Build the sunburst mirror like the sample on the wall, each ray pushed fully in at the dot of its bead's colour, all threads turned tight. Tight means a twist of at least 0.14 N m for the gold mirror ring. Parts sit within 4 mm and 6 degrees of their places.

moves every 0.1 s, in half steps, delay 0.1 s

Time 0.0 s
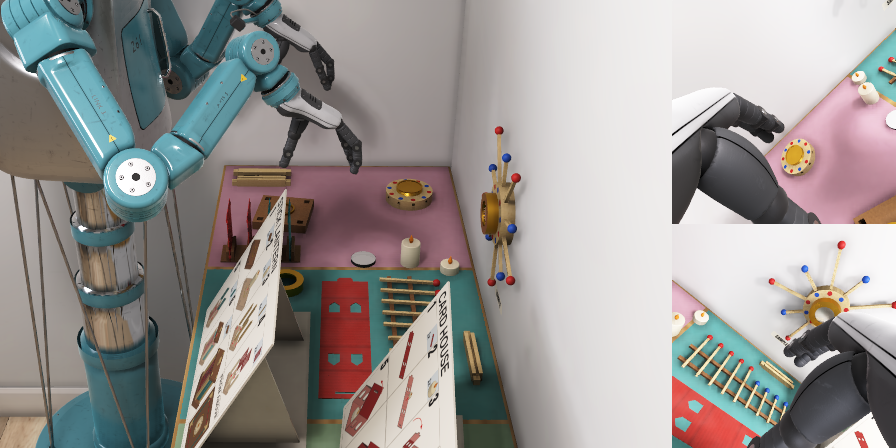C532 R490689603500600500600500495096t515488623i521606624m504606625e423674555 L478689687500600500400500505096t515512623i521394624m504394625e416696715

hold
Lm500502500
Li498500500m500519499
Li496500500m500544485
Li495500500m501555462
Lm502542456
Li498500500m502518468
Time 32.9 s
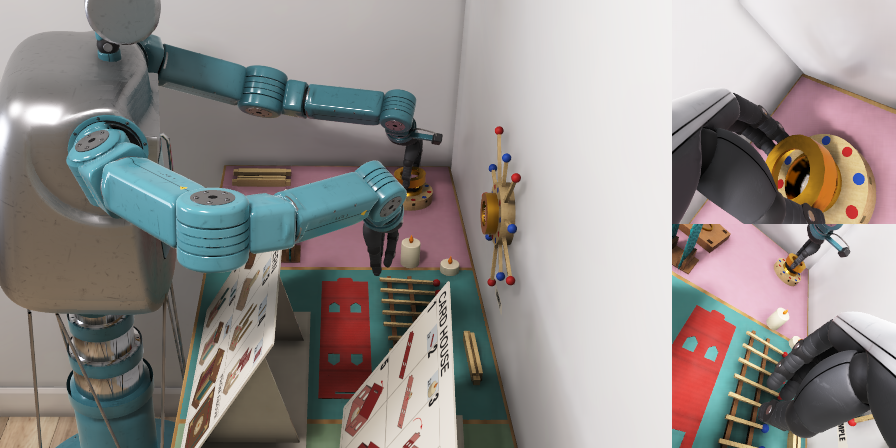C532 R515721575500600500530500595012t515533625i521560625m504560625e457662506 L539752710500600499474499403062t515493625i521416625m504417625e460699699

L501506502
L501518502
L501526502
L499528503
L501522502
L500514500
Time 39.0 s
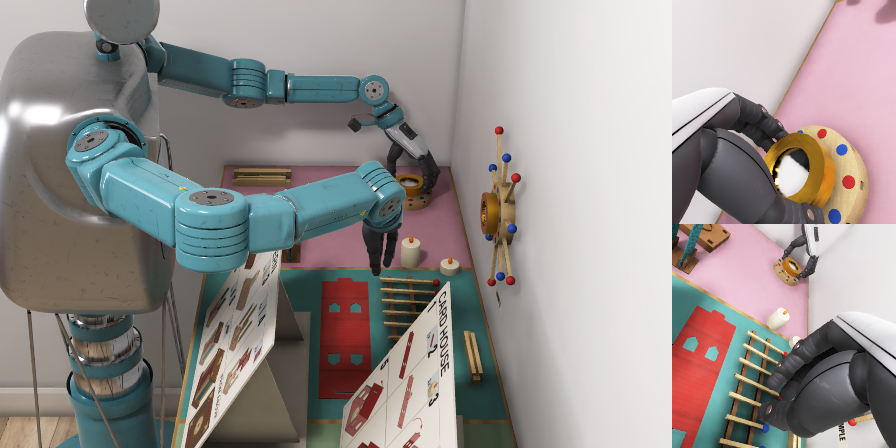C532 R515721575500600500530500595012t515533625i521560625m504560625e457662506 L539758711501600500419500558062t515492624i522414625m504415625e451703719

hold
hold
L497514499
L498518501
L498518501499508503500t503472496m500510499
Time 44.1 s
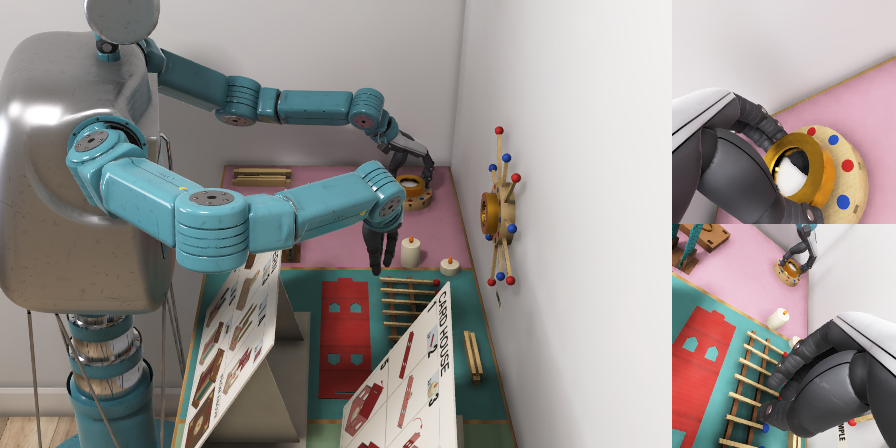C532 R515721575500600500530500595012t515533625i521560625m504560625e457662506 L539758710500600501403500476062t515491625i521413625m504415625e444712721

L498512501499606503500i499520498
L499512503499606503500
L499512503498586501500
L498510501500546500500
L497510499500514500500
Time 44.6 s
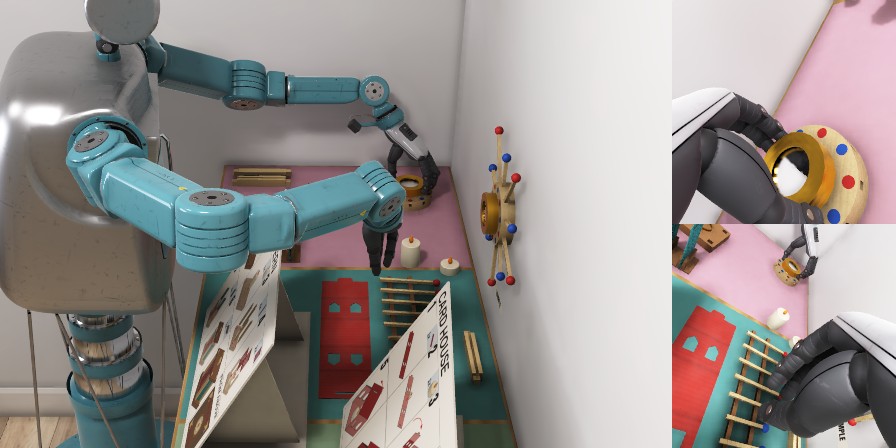C532 R515721575500600500530500595012t515533625i521560625m504560625e457662506 L539759710501600500419500558062t515492625i521414625m504415625e451703718

hold
hold
L498498501499500503500t501485499i500511500m501505500
L498496501498500505500t500499500i500501500m500501500
L498498501t500501500i500499500m500499500
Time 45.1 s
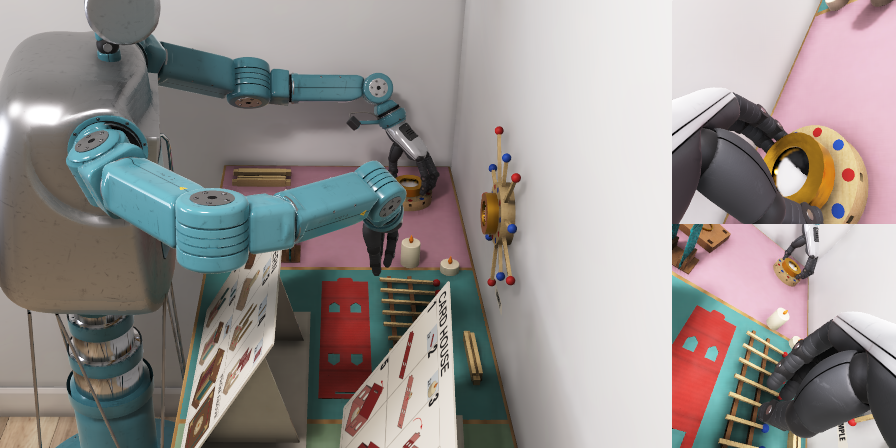C532 R515721575499600500530500595012t515533625i521560625m504560625e457662506 L539758710500600500420500560063t515492625i521413625m504414625e452702718

L499500498499494503500t500501500i500499500m500499500
L500500500501466502500t500501500i500498500m500498500
L500500500501436502500t500502500i500498500m500497500
L497500499500420500500t501505500i500496500m500495500e457542526
L499500498499412498500t501504500i500497500
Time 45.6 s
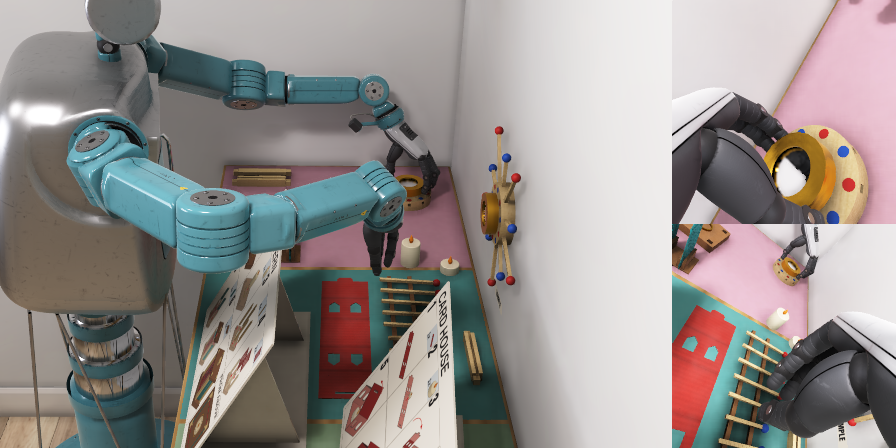C532 R515721576500600500530500595012t515533625i521560625m504560625e457662506 L538758711498600500406498533069t514495624i521410625m504411625e445708722

L502500499499406498500
L502500499500400500500
L500500500500396500500
L500500500499392498500
L501500502500394500500
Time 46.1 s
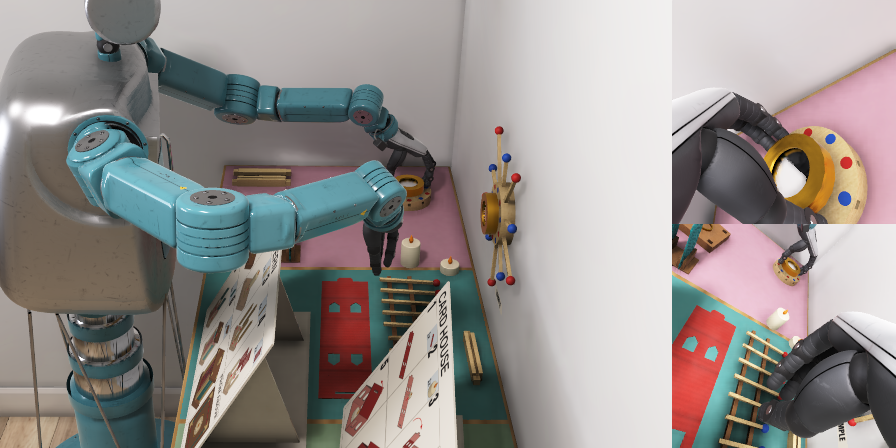C532 R515721575500600500530500595012t515533625i521560625m504560625e457662506 L538758710499600498415498447075t515498625i521408625m504408625e447713713

L500500500501404502500
L502500499501412502500
L499500498503434501500
L496498497503468501500
hold
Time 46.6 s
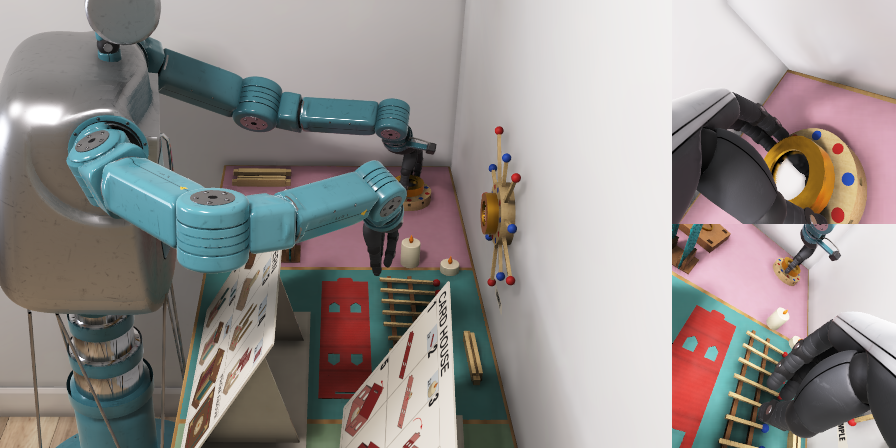C532 R515721575500600500530500595012t515533625i521560625m504560625e457662506 L539758710501600499474499404075t515498625i521408625m504408625e459704695

L500502500
hold
hold
hold
L500498500t500496500i500506500m500505500
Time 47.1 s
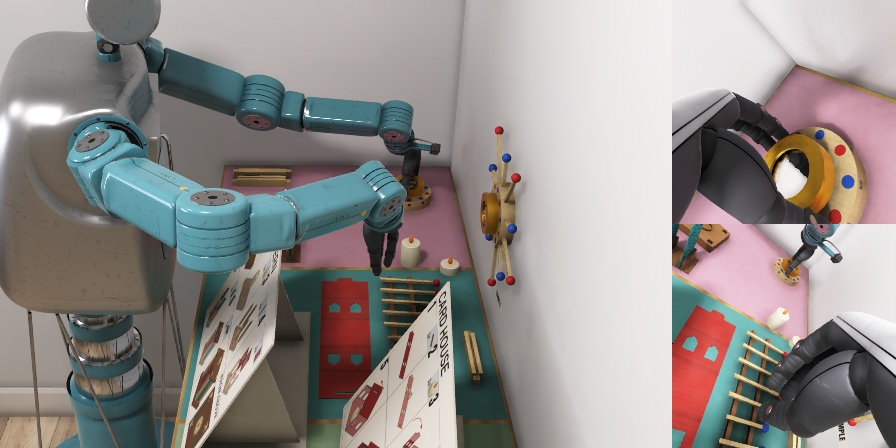C532 R515721575500600500530500595012t515533625i521560625m504560625e457662506 L539758710501600499475499403075t515498625i521408625m504408625e459704695

L499494498501500502500
L499492498t500495500i500506500m500505500
L499496498t500496500i500501500m500505500
L500500500500524500500t500496500m500505500
L500504500500566500500i500504500m500501500
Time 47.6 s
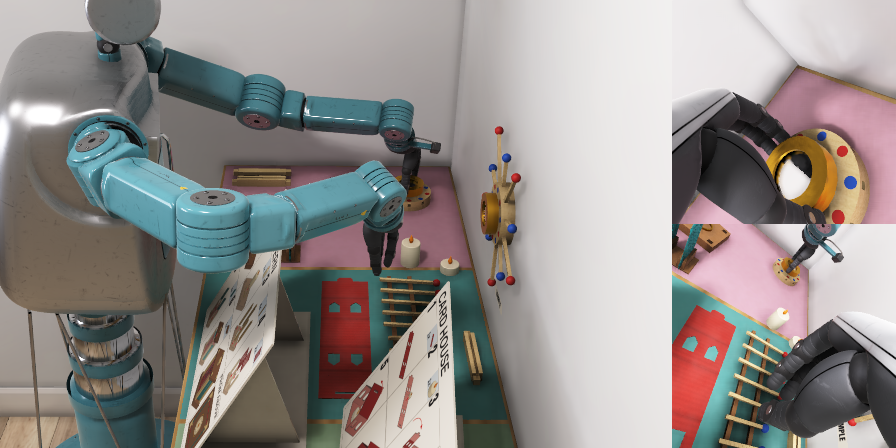C532 R515721575499600500530500595012t515533625i521560625m504560625e457662506 L539757710500600499469499405066t516494624i521413625m504414626e458705697

L498508501500596500500t500486500i500511500m500503499
L498510501500606500500t501476498i499516499m501507499
L498512501500606500500t501472497i499518499m501509499
L498512501500606500500t500472496i499519498m501510499
L496512502499606503500
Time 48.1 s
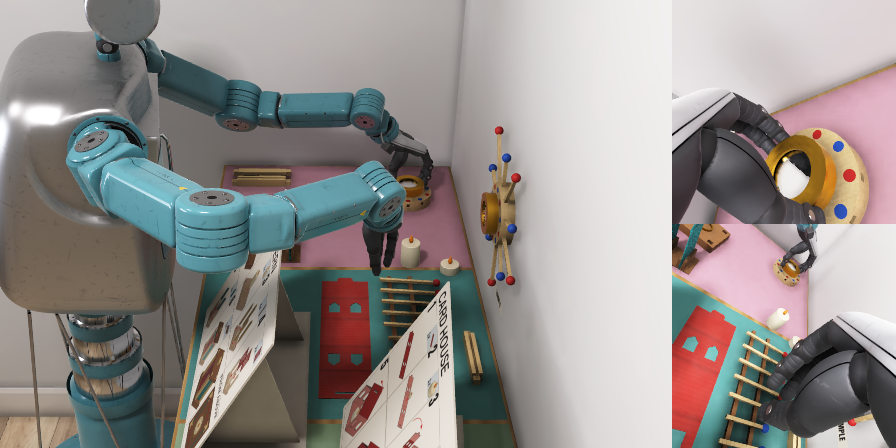C532 R515721575500600500530500595012t515533625i521560625m504560625e457662506 L539758710500600501405500469062t516492624i521415625m504415625e444714717

L496514502499606503500
L497514504498606501500
L498514505498606501500
L499512503498582501500
L498512501500542500500
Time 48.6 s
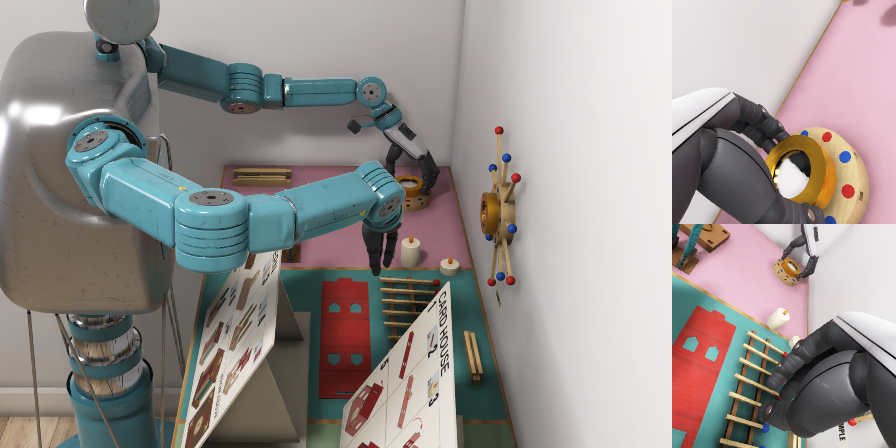C532 R515721575500600500530500595012t515533625i521560625m504560625e457662506 L539758710500600500417500556062t516492624i522415625m504415625e450705719

hold
hold
hold
L499502503499500503500t500486499i499509499m500505499
L497502504500500504500t500499500i500500501m500500501
Lt500501500i500499500m500499500
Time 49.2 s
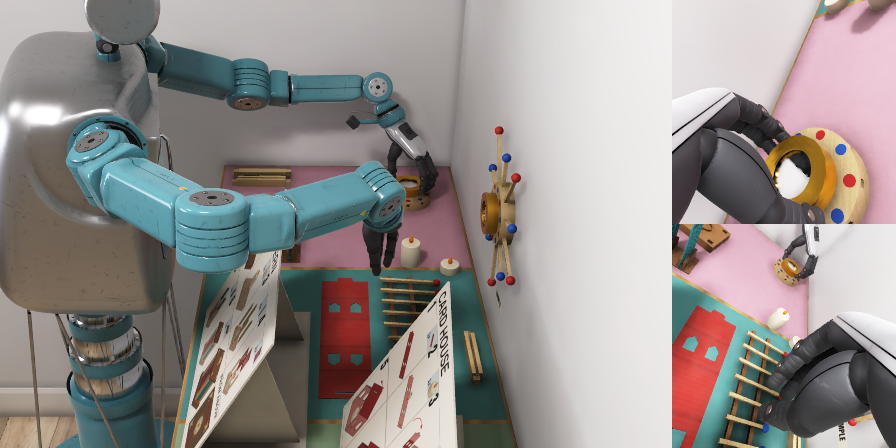C532 R515721575500600500530500595012t515533625i521560625m504560625e457662506 L538758710500600500420500561063t516493624i522414625m504415625e451703718

L497504504499494503500t500502500i500499500m500499500
L497506504499464503500t500502500i500499500m500499500
L499504503501432502500t500503500i500499500m500498500
L499500498500416500500t500505500i500495500m500495500e458546519
L501498497499408498500t500504500i499496500
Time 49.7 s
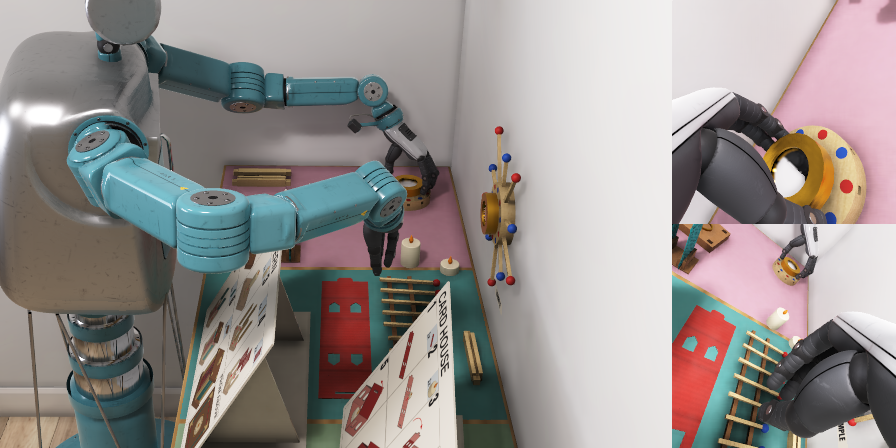C532 R515721576500600500530500595012t515533625i521560625m504560625e457662506 L538759710498600501405498532069t516496624i522411625m504412626e445710722

L502498499499402498500t499502500
L502500499500398500500i499500500
L500500500500394500500
L500500500500392500500t500499500
L501500502500396500500
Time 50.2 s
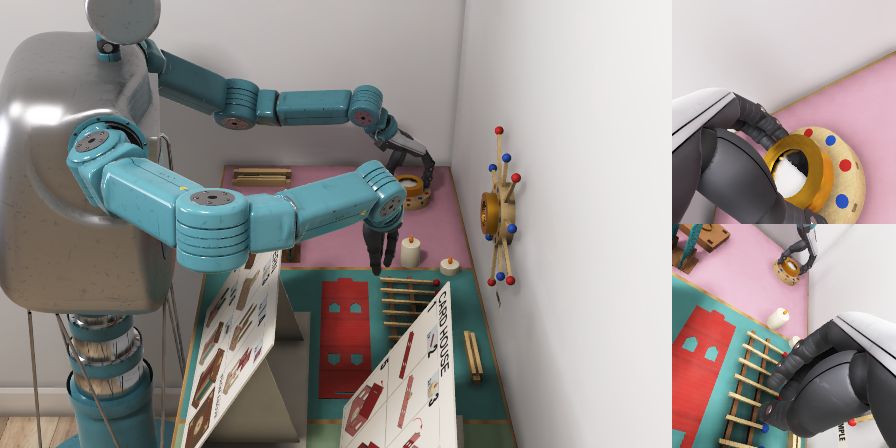C532 R515721576500600500530500595012t515533625i521560625m504560625e457662506 L538758710499600498417498444076t515499624i521408625m504408625e448715711

L500500500502404499500
L500500500501412502500
L499500498501442502500
L498500496501476502500
hold
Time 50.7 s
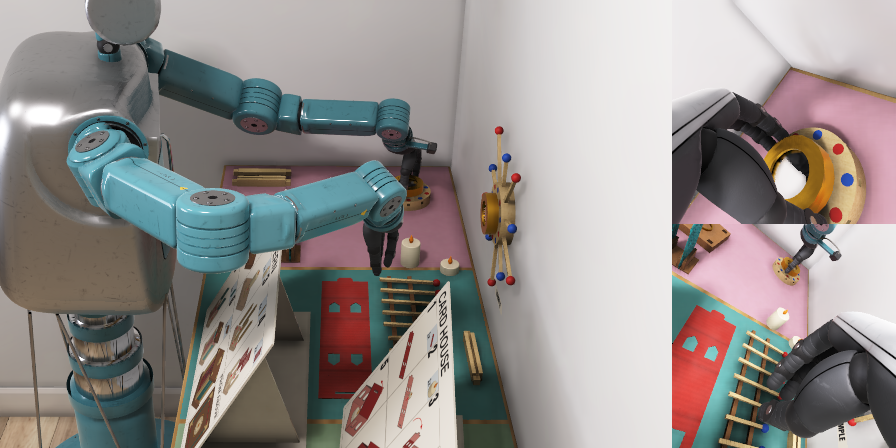C532 R515721575500600500530500595012t515533625i521560625m504560625e457662506 L538758710501600498474499403075t515498624i521408625m504408625e458705695

hold
Lt500497500i500502500m500502500
L500496500503502501500t500494500i500505500m500505500
L501492502i500505500
L501494502503502501500t500494500i500505500m500505500
